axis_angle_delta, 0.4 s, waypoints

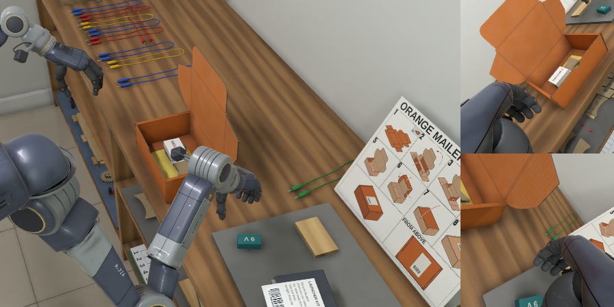R 486 -313 916, 0 0 -100, 100 8 0, 60, tips 15 9 124, 21 84 125, 4 84 125, -12 85 122, -28 87 110. L 501 203 981, 9 -11 -99, -62 77 -14, 57, tips 15 -10 124, 21 -83 125, 4 -82 125, -12 -84 122, -27 -85 109. Base. Camera -314 -895 1925, 61 45 -65, 62 -78 4

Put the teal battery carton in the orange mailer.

right position: 0.0 -3.8 -1.0; rotation: 0.00 0.00 1.00 27.9; gripper: 6.1; thumb: 0.0 0.0 0.0; index: 0.0 0.0 0.0; middle: 0.0 0.1 0.0; ring: 0.0 0.0 0.0; little: 0.0 0.0 0.0
left gripper: 5.7; thumb: 0.0 0.0 0.0; index: 0.0 0.0 0.0; middle: 0.0 0.0 0.0; ring: 0.0 0.0 0.0; little: 0.0 0.0 0.0
base: 0.0 0.0 0.0
